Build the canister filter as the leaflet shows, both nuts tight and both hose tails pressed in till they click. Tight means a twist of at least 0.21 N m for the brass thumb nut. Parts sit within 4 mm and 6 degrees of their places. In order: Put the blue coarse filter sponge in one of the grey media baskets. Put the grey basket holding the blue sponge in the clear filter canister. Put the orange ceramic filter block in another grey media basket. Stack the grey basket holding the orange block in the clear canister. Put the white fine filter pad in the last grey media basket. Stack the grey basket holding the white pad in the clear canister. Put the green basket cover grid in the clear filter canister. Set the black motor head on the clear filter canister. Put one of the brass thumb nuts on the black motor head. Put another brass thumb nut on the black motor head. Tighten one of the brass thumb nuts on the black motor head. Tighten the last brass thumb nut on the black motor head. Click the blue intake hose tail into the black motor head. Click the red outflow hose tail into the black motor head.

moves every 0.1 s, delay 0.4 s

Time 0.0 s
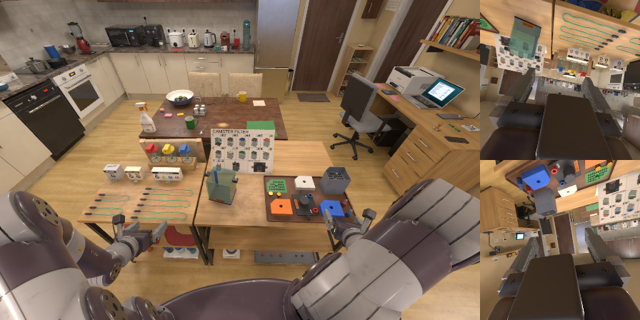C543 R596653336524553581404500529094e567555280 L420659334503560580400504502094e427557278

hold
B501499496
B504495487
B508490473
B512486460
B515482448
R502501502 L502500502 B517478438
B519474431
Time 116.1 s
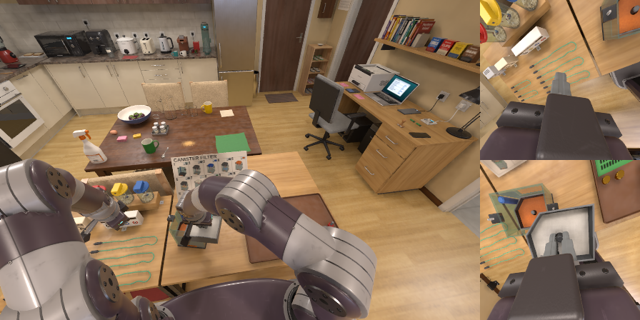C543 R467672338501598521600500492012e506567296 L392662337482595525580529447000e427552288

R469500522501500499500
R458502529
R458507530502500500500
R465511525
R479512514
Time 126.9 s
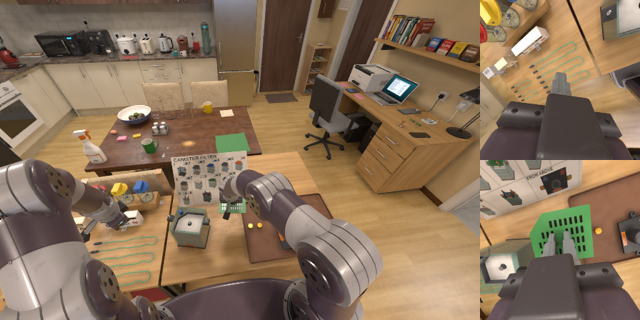C543 R492684372501594534600499499016e518583309 L391661337482595525580529447000e427552288

R455501482499504501500
R471519488500503500500
R487522494
R497516498
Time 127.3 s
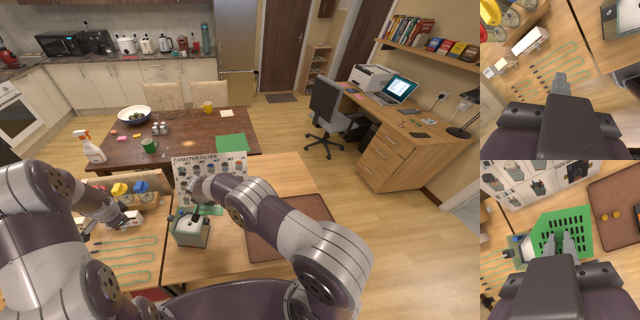C543 R467672363503594535600500493016e507580302 L391661337482595525580529447000e427552288

R501508499500500501500
hold
hold
hold
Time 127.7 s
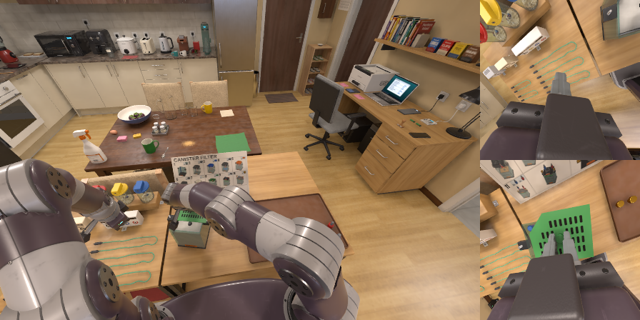C543 R453678358505594534599499489016e498588302 L392662337482595525580529447000e428552288

R501500499
hold
hold
hold
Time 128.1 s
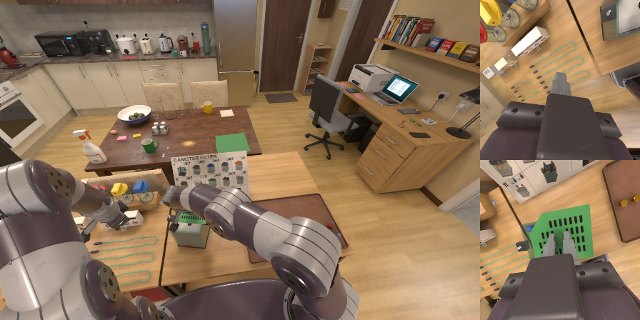C543 R453679358504594534599500489016e498588302 L392661337482595525580529447000e427552288

hold
hold
hold
R502498499
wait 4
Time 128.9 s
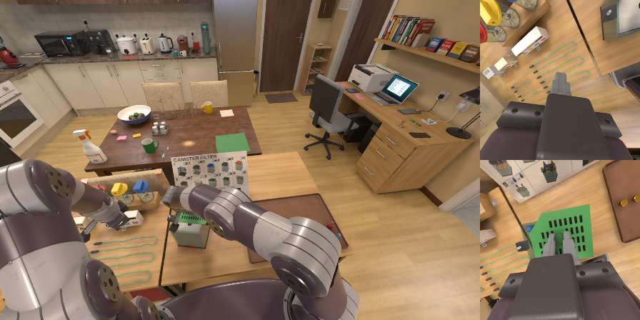C543 R453679358504594534599500489016e498588302 L392662337482595525580529447000e427552288

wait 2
R496502497
R490505494
R483509492
R481512491
R486512493
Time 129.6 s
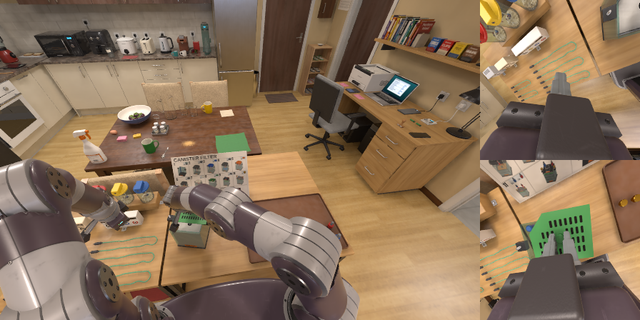C543 R453679358504594534599500489016e497588302 L392661337482595525580529447000e427552288

R494509496
R499504499
hold
R502499499
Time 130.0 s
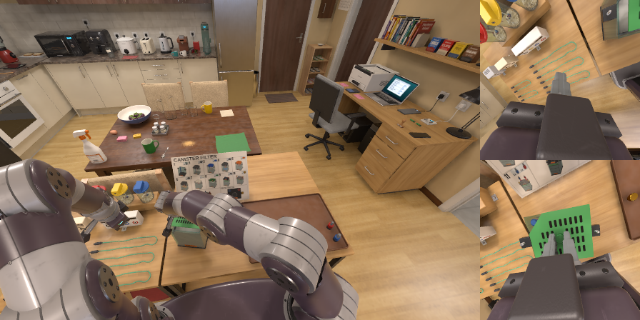C543 R446684355505594534599499488016e493593302 L392662337482595525580529447000e427552288

hold
R501499499
hold
hold
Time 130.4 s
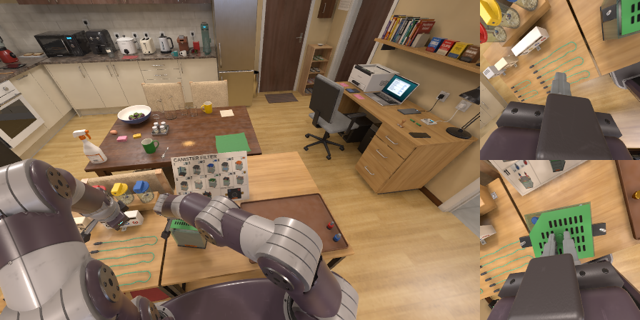C543 R445686355504594534599500489016e492595302 L392661337482595525580529447000e427552288

hold
R501500499
R501502499500499501500
R501504500
R501505500
R501506499
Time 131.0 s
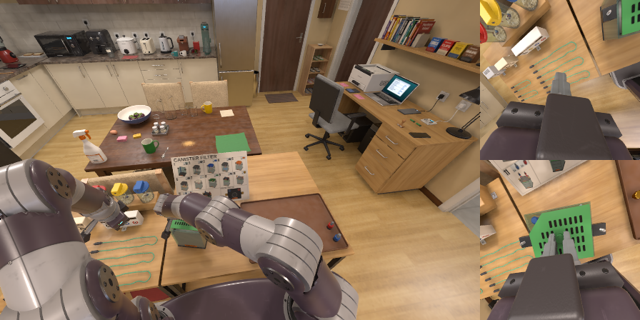C543 R445686355504594534599500489016e492595302 L392661337482595525580529447000e427552288

R501506499
hold
R501500499
R501499499
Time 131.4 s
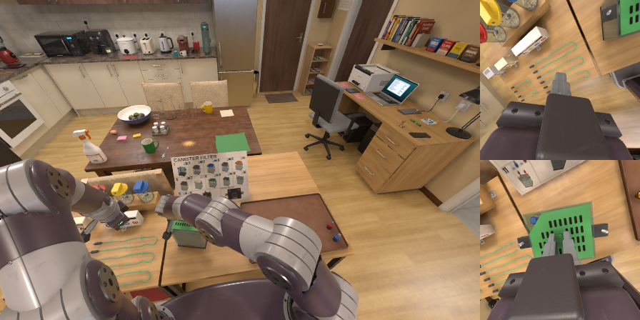C543 R445689355503594534599500489016e492597302 L392661337482595525580529447000e427552288

hold
R501500499
R501505499
R501510499
R501510499
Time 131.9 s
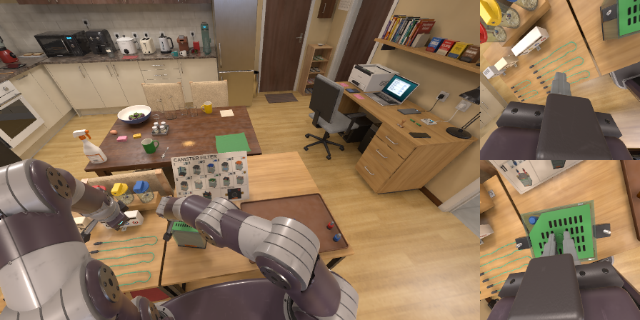C543 R445690355503594534599501489016e491598302 L392661337482595525580529447000e427552288

R501508499
R501505499
R502503499
hold
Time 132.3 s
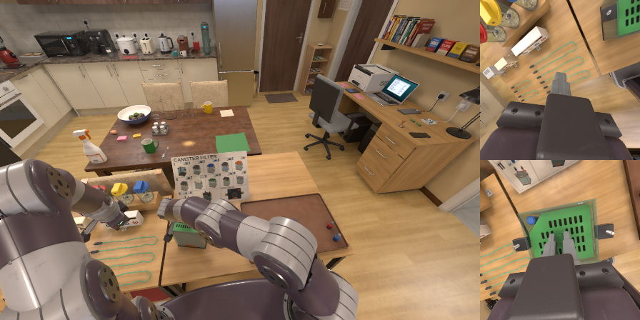C543 R445694355503594534599500489016e491600303 L392662337482595525580529447000e427552288

hold
R501500500500500500516
hold
R501500499
R501499499
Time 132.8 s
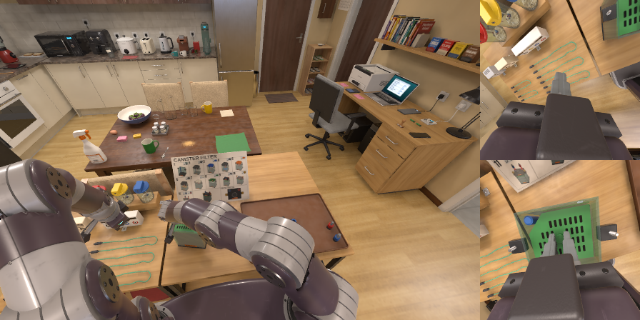C543 R445695355503594534599500490016e491601303 L392661337482595525580529447000e427552288

hold
hold
R501490499
R503480499499500501506
R511467498494498504500e518473500
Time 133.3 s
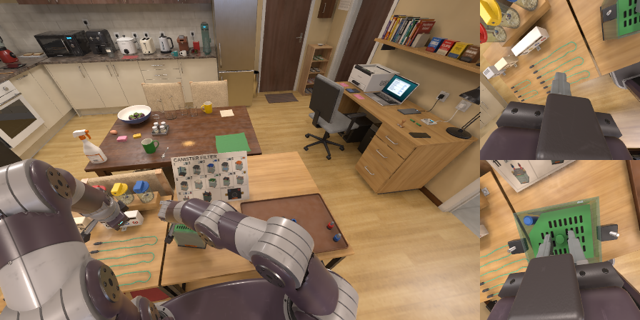C543 R445695355503594534599500490032e490602303 L392661337482595525580529447000e427552288

R523461497489497507507e530461503 Le499501501
R542470497487498511500
R558487497488500512508
R565500500498502512500
R566506503510504511507
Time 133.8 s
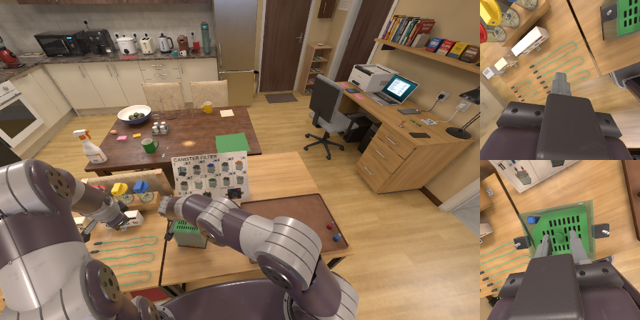C543 R447688354501595531600502491038e494595302 L392662337482595525580529447000e428552288

R567509504516507510500
R564509503517508509507
R550507502514506506500
R536505502510505503500
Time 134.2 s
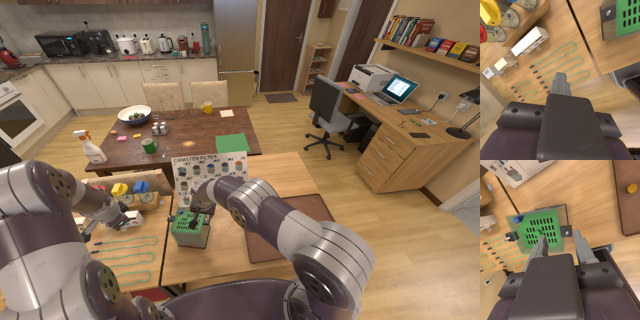C543 R467681354484597519598518491053e512581302 L392662337482595525580529447000e427553288

R531504504508505501500e512502497 Le500501500
R529503504508505501500e508499502 Le500501500
R528503503508504501507e506498505 Le500501500
R538504503512507502500
